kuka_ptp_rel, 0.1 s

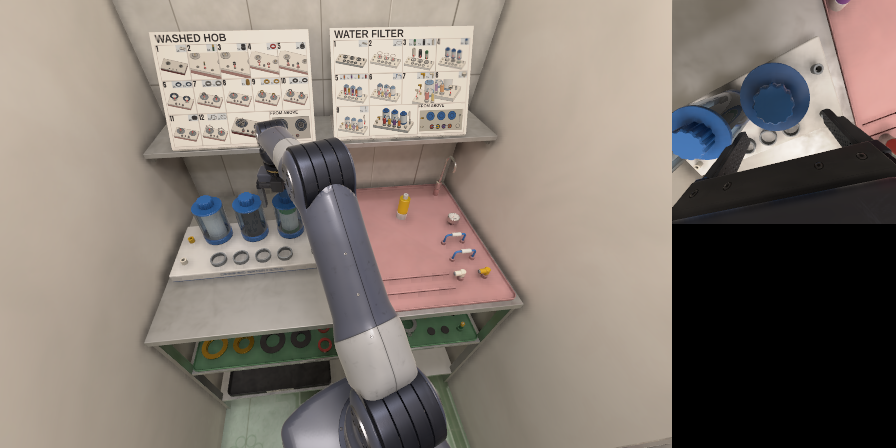R joints 1 54 46 0 80 26, 664 -10 196, 0 -1 -100, -45 -89 0, 106. Torso joints 509. Base. Camera 16 119 738, 64 -30 -70, -43 -90 0

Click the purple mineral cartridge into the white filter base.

PTP_REL {A1 0.23, A2 -2.72, A3 3.10, A4 -0.44, A5 -1.33, A6 -0.16}
